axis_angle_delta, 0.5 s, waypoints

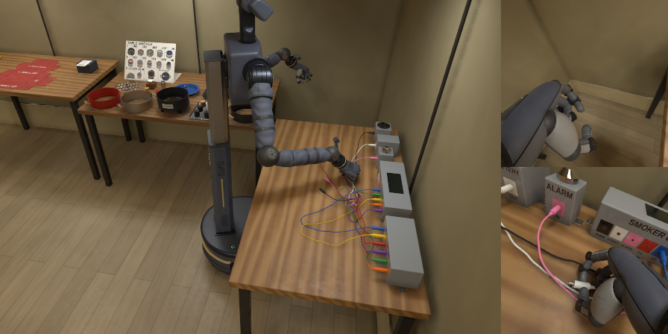R 497 -348 849, 11 33 -94, 95 -31 0, 0, tips 17 35 107, 25 54 109, 6 46 62, -10 43 56, -22 41 51. L 441 350 1024, 14 -31 -94, -91 -42 0, 12, tips 17 -27 107, 17 -66 108, 6 -44 74, -10 -40 66, -21 -39 60. Base. Camera -182 -1757 2032, 11 79 -60, 99 -14 -1

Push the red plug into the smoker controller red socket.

right position: 0.0 0.0 -0.1; rotation: -0.25 0.90 -0.37 0.1; gripper: 0.0; thumb: 0.1 0.7 -0.4; index: -0.6 -0.6 -0.5; middle: 0.0 -0.1 0.1; ring: 0.0 0.0 0.1; little: 0.0 0.0 0.0
left position: 0.0 0.0 0.0; gripper: 1.2; index: 0.0 0.0 0.0; middle: 0.0 0.0 0.0; ring: 0.0 0.0 0.0; little: 0.0 0.0 0.0
base: 0.0 0.0 0.0
